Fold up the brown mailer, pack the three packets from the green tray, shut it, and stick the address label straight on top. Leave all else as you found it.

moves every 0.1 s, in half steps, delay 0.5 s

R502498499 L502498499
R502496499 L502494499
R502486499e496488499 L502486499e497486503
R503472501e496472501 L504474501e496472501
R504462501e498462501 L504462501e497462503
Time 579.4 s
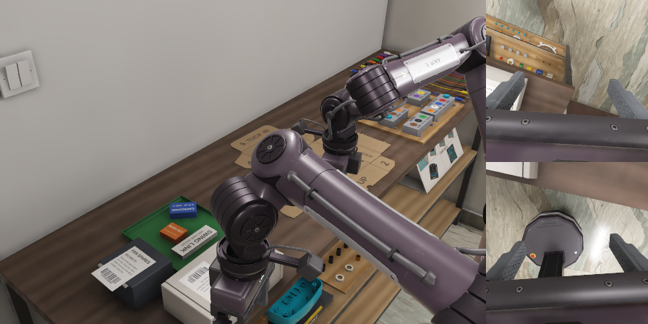C532 R544659457500600500540500592110e614584486 L497647364500600500460500408110e549579309

R504454499e497458497 L502452499e498458507
R502446499e498456494 L502446499e502454510
R502452499e497458497 L502452499e500458506
R502460499e496460499 L502458499e497460503
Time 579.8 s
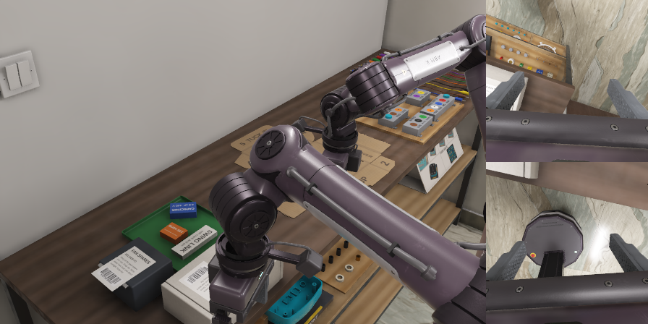C532 R544656457500600500540500592110e614583486 L497645364500600500460500408110e550578309

R502462499e496460499 L502460499e495460504
R502460499e496460499 L502460499e495460504
R503456501e496460499 L504458501e498460505
R503458501e497460499 L504458501e498460505
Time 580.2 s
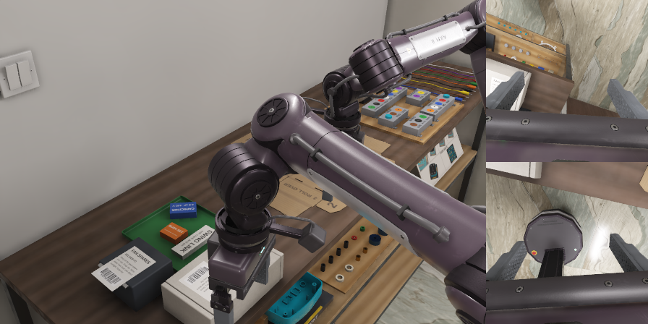C532 R544645457500600500540500592110e614573486 L497634364500600500460500409110e550568309

R504462499e496462499 L502460499e497460503
R504462499e496462499 L502462499e495460504
R502460499e496460499 L502460499e497460503
R502458499e496460499 L502458499e497460503
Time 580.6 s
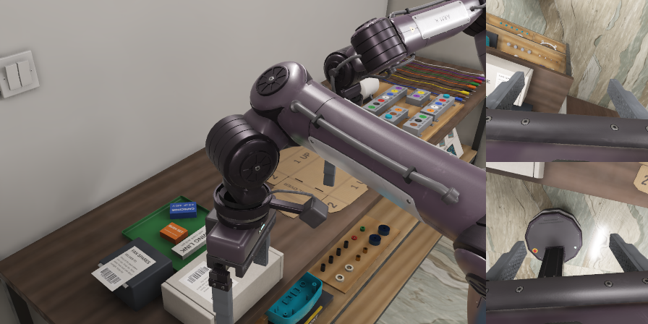C532 R544637457500600500540500592110e614564486 L497625364500600500460500408110e550559309

R502464499e496462499 L504462499e494462502
R502474499e494466502 L504474501e491468499
R502486499e494482502 L503488501e492482501
L502496499
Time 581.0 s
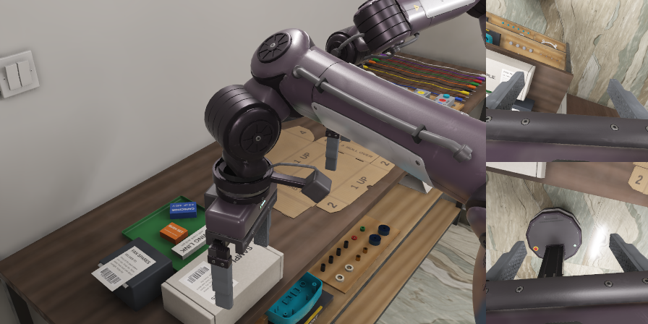C532 R544628457500600500540500592110e614555486 L497616364500600500460500408110e550550309

hold
hold
hold
R504498501 B500499500
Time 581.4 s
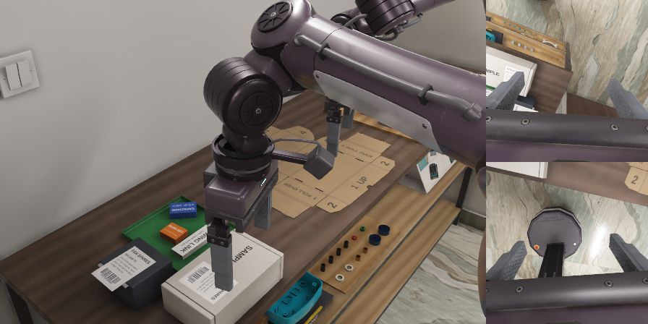C532 R544621457500600500540500592110e614547486 L497609364500600500460500408110e550542309

B501494498
B503487495
B505478493
B506470490
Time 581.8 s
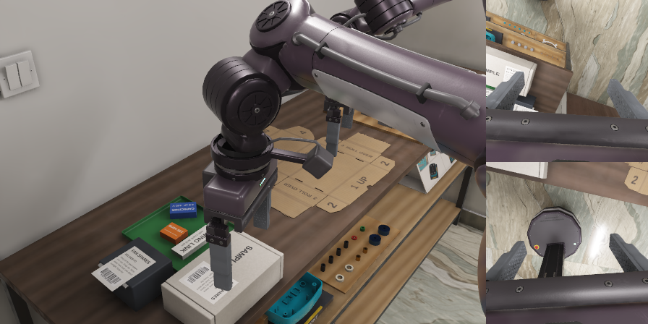C532 R544621457500600500540500592110e614546486 L497609364500600500460500408110e549541308

B507462487
B508455485
B510450484
B510446482
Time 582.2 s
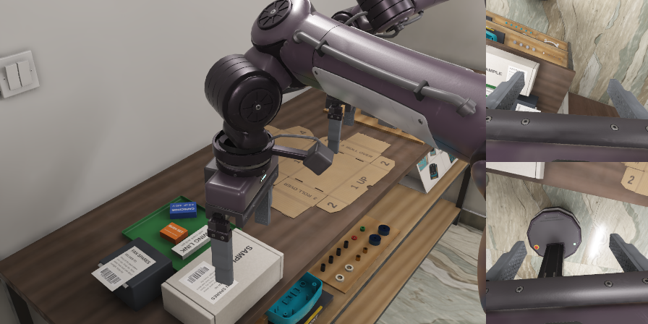C532 R545621460500600501541499591110e615546489 L498610367500600500459500409110e550541312

B511442480
B511439479
B512437479
B512435479
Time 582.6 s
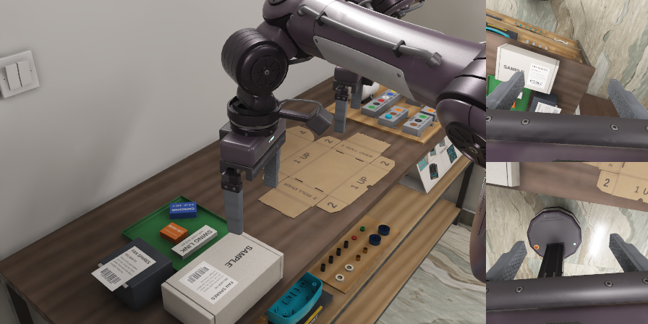C532 R553621483500600500545500589110e623546506 L502609392500600500455500411110e551541331

B512436479
B511438479
B511441480
B511444481
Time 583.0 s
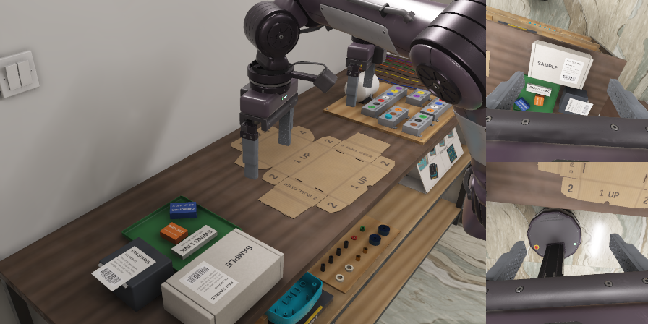C532 R566621513500600500550500587110e637546531 L509609425500600500450500414110e554541361

B510449483
B508455485
B507461487
B506468489
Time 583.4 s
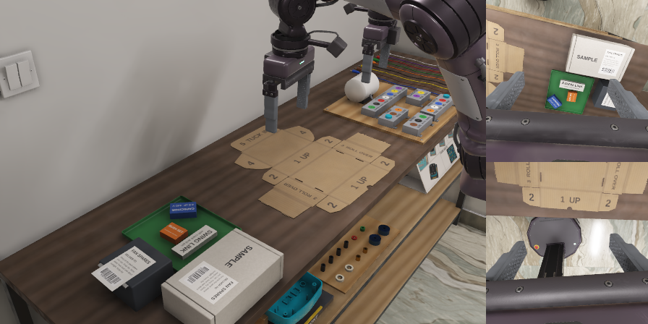C532 R582621545500600500556500583110e654546558 L519609462500600499444499417110e560541394

B505475492
B504484495
B502492497
hold
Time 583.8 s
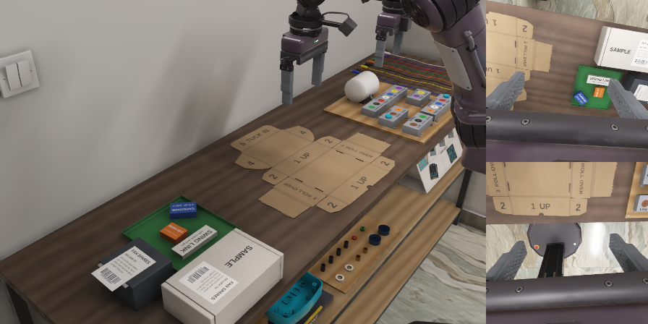C532 R596621569500600500560500580110e669546579 L529609489500600499440499420110e567541420

hold
hold
hold
hold
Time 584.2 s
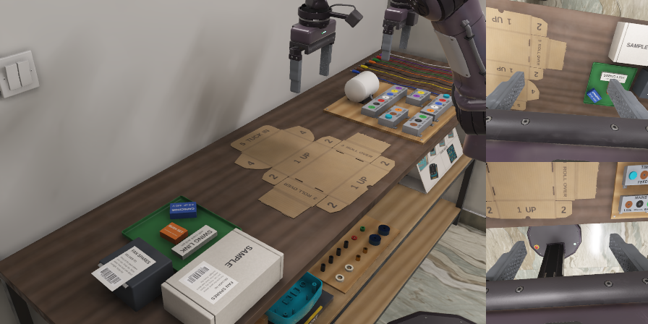C532 R603621579500600500562500579110e677546589 L534609501500600499438499421110e570541433

hold
hold
hold
hold
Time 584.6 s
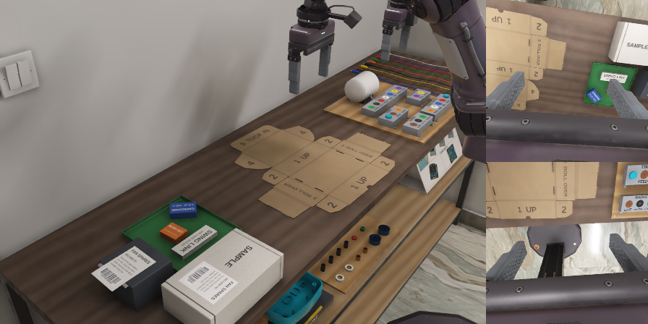C532 R602621578500600500562500579110e677546590 L533609500500600500438500422110e570541434

L501498497
L499496496
L493492492504500501500
L487488488507500502500
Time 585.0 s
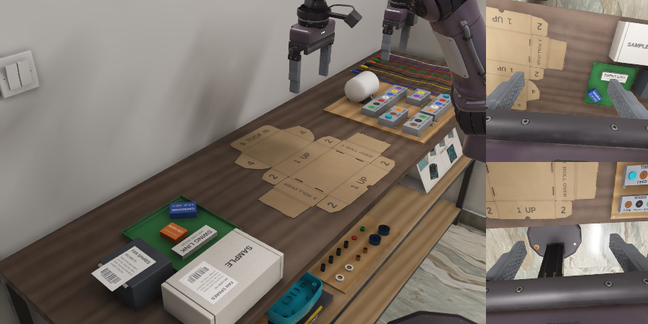C532 R602621579500600500562500579110e677546590 L534609501500600499438500422110e570541434

L482486479510500503500
L475484473510502505500
L472480470512502504500
L468478465517502505500e509510461
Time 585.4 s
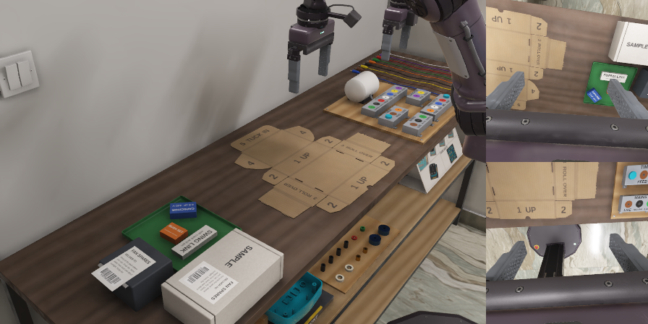C532 R602621579500600500562500579110e677546590 L533609500500600500438500422110e570541434

L464478460517502507500
L462480454520504508500
L461482450522506507500
L460486448522506507500e508534446
